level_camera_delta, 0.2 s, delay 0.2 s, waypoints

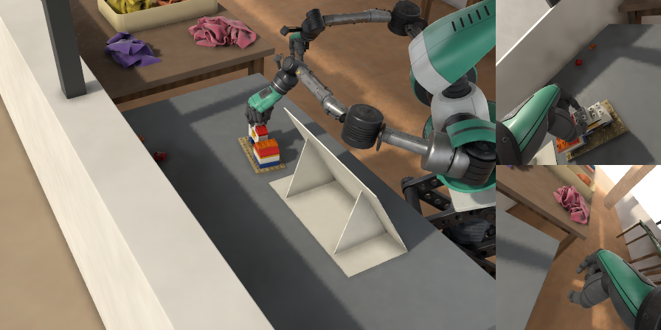R 179 1053 1901, 1 100 0, -32 0 95, 24, tips 15 20 125, 16 74 125, 6 43 74, -10 40 66, -21 39 60. L 37 1084 1556, -2 100 4, 95 1 31, 15, tips 15 -26 124, 15 -66 125, 7 -45 63, -10 -43 56, -22 -42 51. Base. Camera 1189, 0 63 78, 100 0 0

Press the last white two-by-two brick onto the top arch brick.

R498502500500501500500t500500500i500499500m500500500r500500499l500500500 L500512500500499499486t501477493i504524491m500500500r501501500l500500500 B500500500
